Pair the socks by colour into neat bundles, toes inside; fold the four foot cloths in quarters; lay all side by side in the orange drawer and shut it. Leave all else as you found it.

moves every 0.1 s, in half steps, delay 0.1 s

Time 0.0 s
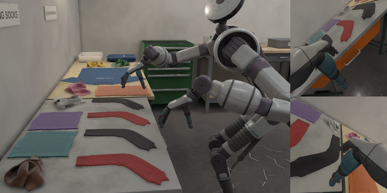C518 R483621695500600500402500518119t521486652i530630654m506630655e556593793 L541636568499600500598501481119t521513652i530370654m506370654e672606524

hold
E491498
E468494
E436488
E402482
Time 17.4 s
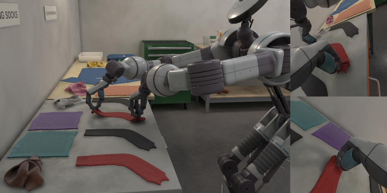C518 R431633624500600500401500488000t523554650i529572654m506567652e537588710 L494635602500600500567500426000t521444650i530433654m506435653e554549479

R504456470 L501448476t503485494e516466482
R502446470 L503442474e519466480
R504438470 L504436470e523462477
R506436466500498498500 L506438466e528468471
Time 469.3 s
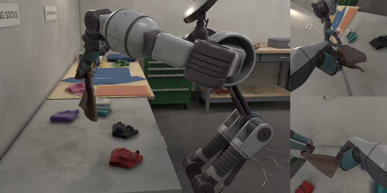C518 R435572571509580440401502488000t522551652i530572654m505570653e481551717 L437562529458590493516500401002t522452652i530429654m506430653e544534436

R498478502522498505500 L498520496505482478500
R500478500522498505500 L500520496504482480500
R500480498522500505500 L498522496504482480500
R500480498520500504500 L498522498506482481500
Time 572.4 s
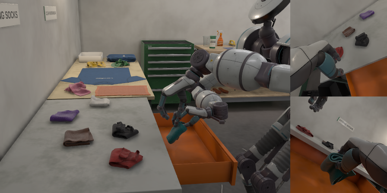C518 R547647590428568491432427492009t522545652i530573654m506575653e593629713 L531604523500600500598500519034t521469653i530415654m506415655e636551443

hold
hold
hold
hold
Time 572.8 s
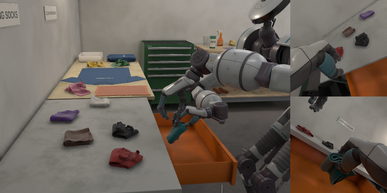C518 R547647590428568491432427492009t522545652i530573654m506575653e593629713 L531604523500600500598500519034t521469653i530415654m506415655e636551443

hold
hold
Re490492499
Re469474494
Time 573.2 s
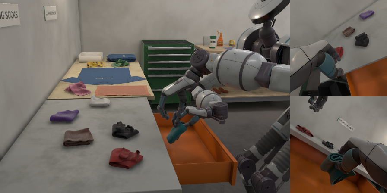C518 R547647590428568491432427492009t522545652i530573654m506575653e593629713 L531604523500600500598500519034t521469653i530415654m506415655e636551443

Re453458490
Re447452487
Re448452485
Re448452481
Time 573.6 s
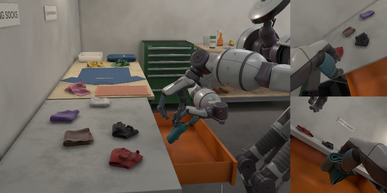C518 R547647590427568491433427492009t522545652i530573654m506575653e582619710 L531604523500600500598500519034t521469653i530415654m506415655e636551443

Re448450479
Re451448475
Re453448474
Re453448472
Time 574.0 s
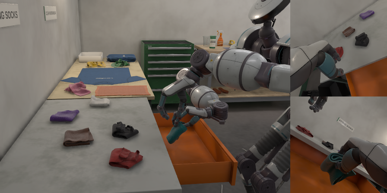C518 R547647590427568491433427492009t522545652i530573654m506575653e572608706 L531604523500600500598500519034t521469653i530415654m506415655e636551443

Re456448468
Re458446466
Re461446463
Re461446461
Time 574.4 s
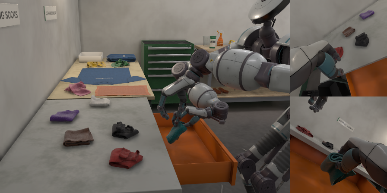C518 R547647590427568491433427492009t522545652i530573654m506575653e562597699 L531604523500600500598500519034t521469653i530415654m506415655e636551443

R500500498e463446459
Re465446457
Re468446453
Re471450456
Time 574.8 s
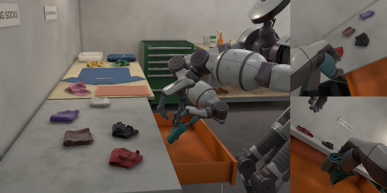C518 R547648590427568490432427492009t522545652i530573654m506575653e555585690 L531604523500600500598500519034t521469653i530415654m506415655e636551443

R500498500
hold
hold
hold
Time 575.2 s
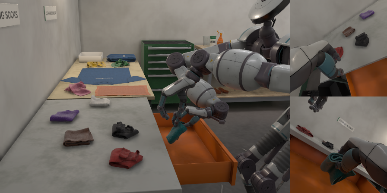C518 R547647590428568491432427492009t522545652i530573654m506575653e553582687 L531604523500600500598500519034t521469653i530415654m506415655e636551443

hold
hold
hold
hold
R486504496e505508511
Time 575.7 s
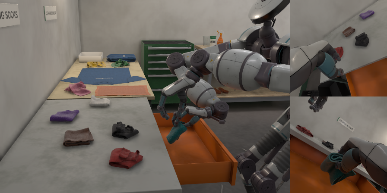C518 R547647590428568491432427492009t522545652i530573654m506575653e553582687 L531604523500600500598500519034t521469653i530415654m506415655e636551443

R474508495e513522526
R471510494500500498500e518530535
R471510494499500496500e520530533
R470510496e522532535
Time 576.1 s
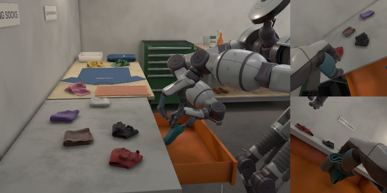C518 R541649589429570492431428492009t522545652i530573654m506575653e556587692 L531604523500600500598500519034t521469653i530415654m506415655e636551443

R472512496500498498500e522530533
R472514496501498496500
R472514496501500496500
R474514497501500494500
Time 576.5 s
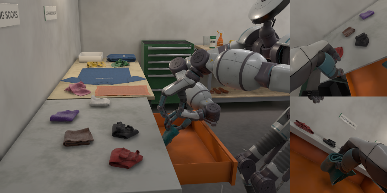C518 R535652588431572492429430492009t522545652i530573654m506575653e559591697 L531604523500600500598500519034t521469653i530415654m506415655e636551443

R474516497501498494500
R474518497499498494500m500498500
R476518497499500494500e498494502
R486512500
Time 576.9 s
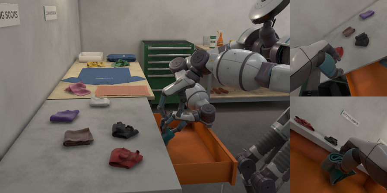C518 R529656587434575492426434491009t522544652i530573654m506575654e559591698 L531604523500600500598500519034t521469653i530415654m506415655e636551443

R496502499500500498500t500507498i500493498
hold
hold
Rt500508498m500498499
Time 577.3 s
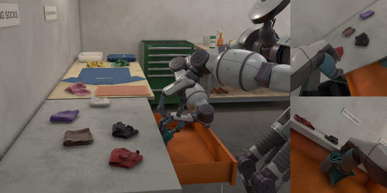C518 R529657587435575492425434491009t522544652i530572654m506575654e559590698 L531604523500600500598500519034t521469653i530415654m506415655e636551443

hold
hold
hold
hold
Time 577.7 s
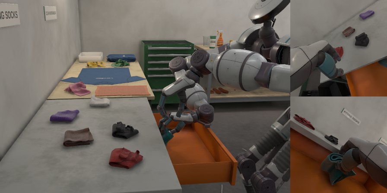C518 R529657587435575492425434491009t522544652i530572654m506575654e559590698 L531604523500600500598500519034t521469653i530415654m506415655e636551443

hold
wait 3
R508506501500500498500
R518510502501500496500
R522512503501500494500
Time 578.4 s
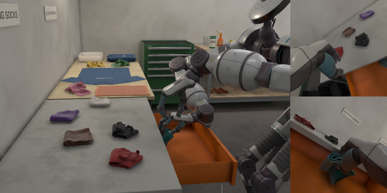C518 R530658587436576492424435491009t522544652i530572654m506574653e560591698 L531604523500600500598500519034t521469653i530415654m506415655e636551443

R522512503501500494500
R520512503501500494500e502504500
R520514503501500492500e500502498
R518514500501500492500
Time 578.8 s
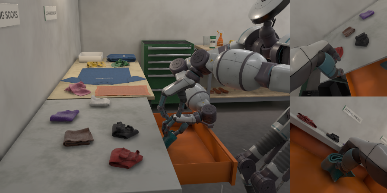C518 R535660588439579492422439491009t522544652i530572654m506574653e560593698 L531604523500600500598500519034t521469653i530415654m506415655e636551443

R520516503501500492500
R518514502501500492500
R518514502501500492500
R518514502501498490500
